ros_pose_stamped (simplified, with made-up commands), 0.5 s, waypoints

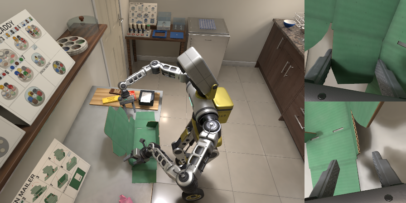R 496 -175 81, -22 52 -83, 95 -6 -29, 56. L 508 207 40, 72 -3 -69, -69 3 -73, 67. Base. Camera 416 799 1156, -6 -70 -71, -100 9 0
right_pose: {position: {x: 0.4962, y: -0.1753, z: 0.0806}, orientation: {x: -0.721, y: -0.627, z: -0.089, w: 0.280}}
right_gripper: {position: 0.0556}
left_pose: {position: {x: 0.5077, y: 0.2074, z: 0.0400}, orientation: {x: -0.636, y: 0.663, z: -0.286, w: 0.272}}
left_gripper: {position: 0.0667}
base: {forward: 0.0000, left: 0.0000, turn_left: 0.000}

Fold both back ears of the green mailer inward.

right_pose: {position: {x: 0.4885, y: -0.1429, z: 0.0426}, orientation: {x: -0.722, y: -0.627, z: -0.088, w: 0.279}}
right_gripper: {position: 0.0156}
left_pose: {position: {x: 0.5042, y: 0.2095, z: 0.0292}, orientation: {x: -0.621, y: 0.660, z: -0.307, w: 0.291}}
left_gripper: {position: 0.0610}
base: {forward: 0.0001, left: -0.0001, turn_left: -0.001}
